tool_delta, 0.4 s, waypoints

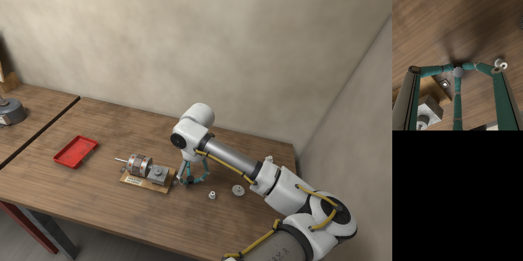R 40 683 461, 0 100 0, 27 0 -96, 21, tips 0 -16 198, 15 9 199, -14 9 199. Base. Camera 703, 6 68 73, 100 -9 0

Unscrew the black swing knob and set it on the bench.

R500500500500500500485t500505499i493496498m506496498
